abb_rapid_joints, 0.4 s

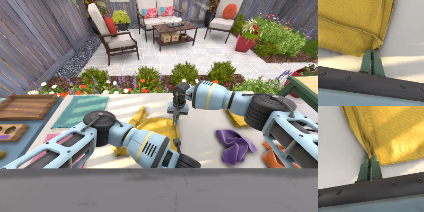R joints 92 20 -95 72 -90 79 -123, 497 -97 796, -23 7 -97, 10 99 4, 5. L joints 82 -4 -106 110 -136 95 111, 269 -81 797, 28 -1 -96, -11 -99 -3, 4. Torso joints 454. Base. Head 0 52. Camera 160 0 1363, 62 0 -78, 0 -100 0
T_ROB_R: MoveAbsJ [92.4,19.6,-95.0,72.0,-90.0,79.2,-122.6], vmax, fine, tool0;
T_ROB_R: g_MoveTo 4.6;
T_ROB_L: MoveAbsJ [82.1,-3.6,-106.2,109.6,-136.0,94.9,111.2], vmax, fine, tool0;
T_ROB_L: g_MoveTo 4.1;
Set_torso [454.1];
Set_base [0.0,0.0,0.0];
Set_head [-0.1,51.5];

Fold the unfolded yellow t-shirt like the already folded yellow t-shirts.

T_ROB_R: MoveAbsJ [93.0,18.9,-95.1,72.2,-90.1,80.1,-121.6], vmax, fine, tool0;
T_ROB_L: MoveAbsJ [82.7,-2.6,-105.6,111.2,-135.8,94.9,111.2], vmax, fine, tool0;
T_ROB_L: g_MoveTo 4.4;
Set_base [0.0,-0.1,0.0];
Set_head [0.1,51.5];
